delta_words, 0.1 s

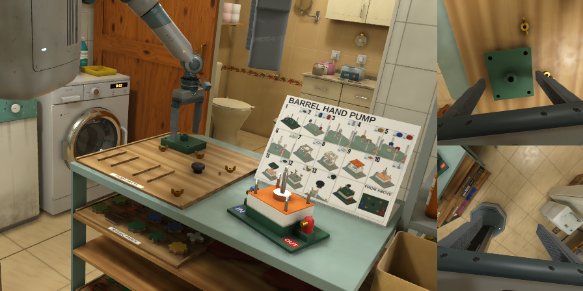R 43 33 397, 0 100 0, -5 0 -100, 128. L -71 468 1476, -1 100 0, -56 0 -83, 118. Camera 530, 4 32 95, 99 -11 0

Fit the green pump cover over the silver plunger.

R right 0 tipaway 0 L left 1 down 8 near 2
